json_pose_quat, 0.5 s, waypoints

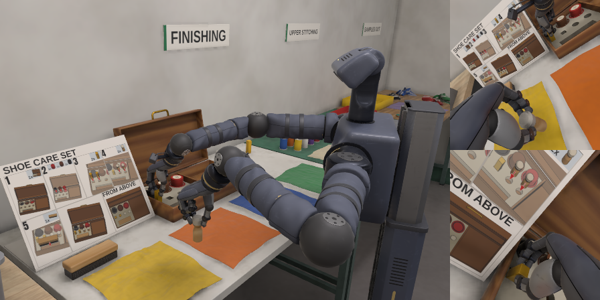R 689 44 73, 0 0 -100, 93 -37 0, 15, tips 15 30 124, 24 60 125, 6 61 125, -10 43 56, -22 42 51. L 430 320 155, 0 -1 -100, -97 26 0, 20, tips 15 -27 124, 24 -63 125, 6 -63 125, -10 -43 56, -22 -42 51. Base. Camera 85 1201 680, 28 -90 -33, -95 -31 3
{"right": {"position": [0.689, 0.044, 0.073], "rotation": [0.000, -0.829, -0.559, 0.000], "gripper": 0.015, "thumb": [0.015, 0.030, 0.124], "index": [0.024, 0.060, 0.125], "middle": [0.006, 0.061, 0.125], "ring": [-0.010, 0.043, 0.056], "little": [-0.022, 0.042, 0.051]}, "left": {"position": [0.430, 0.320, 0.155], "rotation": [0.004, 0.609, -0.793, 0.002], "gripper": 0.020, "thumb": [0.015, -0.027, 0.124], "index": [0.024, -0.063, 0.125], "middle": [0.006, -0.063, 0.125], "ring": [-0.010, -0.043, 0.056], "little": [-0.022, -0.042, 0.051]}, "base": [0.000, 0.000, 0.000]}

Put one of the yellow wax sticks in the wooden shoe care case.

{"right": {"gripper": 0.019, "thumb": [0.015, 0.027, 0.124], "index": [0.024, 0.063, 0.125], "middle": [0.006, 0.064, 0.125], "little": [-0.021, 0.041, 0.051]}, "left": {"gripper": 0.005, "thumb": [0.017, -0.040, 0.121], "index": [0.022, -0.055, 0.123], "middle": [0.007, -0.058, 0.123], "little": [-0.021, -0.042, 0.051]}}
